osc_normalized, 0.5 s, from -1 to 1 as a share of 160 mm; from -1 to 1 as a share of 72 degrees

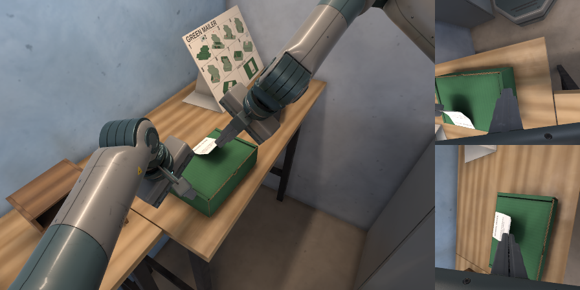R 635 -102 133, 55 -3 -83, -83 5 -55, 0. L 631 44 78, -2 -39 -92, 4 92 -39, 0. Base. Camera 353 309 574, 43 -60 -67, -83 -56 -3

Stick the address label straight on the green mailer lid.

[-0.010, 0.000, 0.017, 0.001, 0.012, 0.000, 1.00, 0.000, 0.000, 0.000, 0.000, 0.000, 0.000, 1.00, 0.000, 0.000, 0.000]
